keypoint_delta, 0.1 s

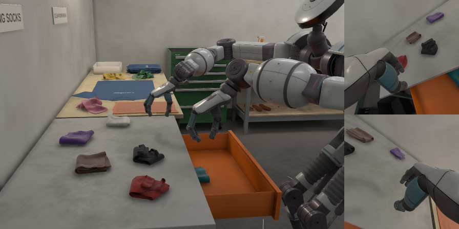R -67 498 1605, -8 100 -1, -99 -8 -13, 67, tips 21 14 153, 30 101 155, 6 102 155. L 120 420 1088, 0 100 0, 98 0 20, 34, tips 21 -31 153, 30 -85 154, 6 -85 155. Base. Camera 1394, 0 30 95, 100 -1 0

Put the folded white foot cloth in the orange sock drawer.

R464500524503501500495499499t500500500i500500500m501500500 L500500500504499501495499499t500500500i500500500m500500500 B500500500
